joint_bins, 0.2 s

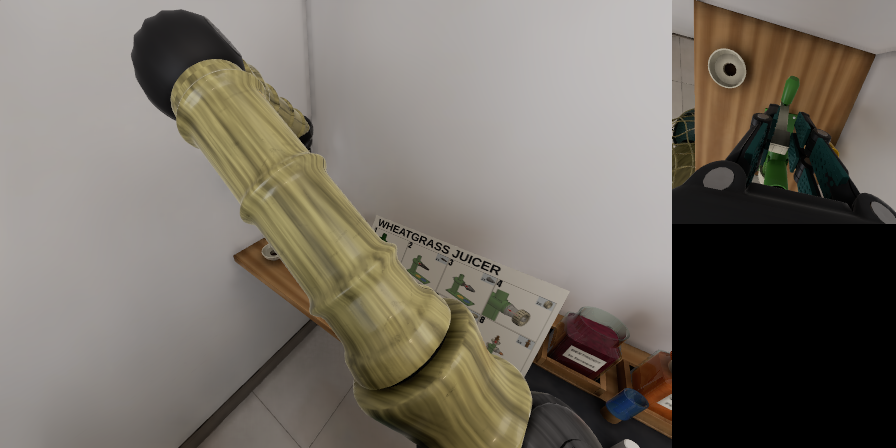R joints 128 -11 -46 86 45 -64 123, 805 -479 208, 1 -4 -100, 15 -99 4, 23. Torso joints 649. Base. Head -39 34. Camera 119 -57 636, 64 -52 -56, -63 -78 0

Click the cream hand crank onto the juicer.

110 133 124 102 111 102 141 2 128 128 128 128 128 128
